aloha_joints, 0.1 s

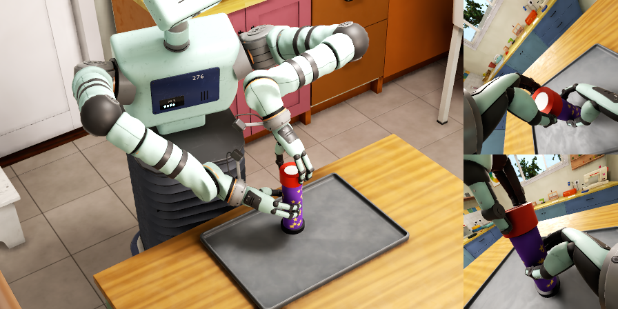R joints 123 34 -120 97 -32 -28 -121, 565 133 91, -16 90 -42, 99 17 0, 40, tips 13 12 105, 17 65 105, 3 65 106. L joints 121 59 -84 106 115 -115 136, 564 136 177, -3 2 -100, -89 -45 2, 50, tips 12 -9 105, 18 -72 106, 3 -71 105. Torso joints 142. Base. Camera 1823 -345 1270, -77 21 -61, 30 95 -6
[2.113, 1.027, -1.463, 1.855, 2.004, -2.009, 2.379, 0.63, 0.012, -0.009, 0.105, 0.018, -0.072, 0.106, 0.003, -0.071, 0.105, 2.150, 0.599, -2.098, 1.687, -0.551, -0.491, -2.115, 0.50, 0.013, 0.012, 0.105, 0.017, 0.065, 0.105, 0.003, 0.065, 0.106, 0.142, 0.000, 0.000, 0.000]

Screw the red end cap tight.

[1.917, 1.138, -1.235, 1.939, 1.819, -1.771, 1.816, 0.44, 0.013, -0.022, 0.104, 0.017, -0.061, 0.105, 0.003, -0.066, 0.105, 2.059, 0.640, -1.992, 1.635, -0.807, -0.355, -2.061, 0.32, 0.014, 0.028, 0.102, 0.017, 0.056, 0.104, 0.004, 0.059, 0.104, 0.142, 0.000, 0.000, 0.000]
